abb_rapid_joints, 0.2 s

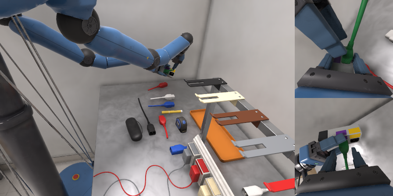R joints 10 52 50 27 -99 149, 722 -224 980, 11 44 -89, 45 -82 -35, 48. L joints -28 43 44 28 -30 82, 742 -195 941, 63 -60 -48, -61 0 -79, 59. Torso joints 681. Base. Camera -264 -654 1441, 71 43 -56, 53 -85 1
T_ROB_R: MoveAbsJ [9.7,51.9,49.9,27.2,-98.7,149.5], vmax, fine, tool0;
T_ROB_R: g_MoveTo 48.3;
T_ROB_L: MoveAbsJ [-27.9,42.7,44.2,28.3,-29.8,82.0], vmax, fine, tool0;
T_ROB_L: g_MoveTo 59.3;
Set_torso [681.4];
Set_base [0.0,0.0,0.0];

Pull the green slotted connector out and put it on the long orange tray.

T_ROB_R: MoveAbsJ [8.6,51.2,47.1,26.9,-94.6,148.6], vmax, fine, tool0;
T_ROB_L: MoveAbsJ [-28.0,42.5,44.6,28.1,-29.9,82.1], vmax, fine, tool0;
T_ROB_L: g_MoveTo 49.3;
Set_base [0.1,-0.1,0.0];
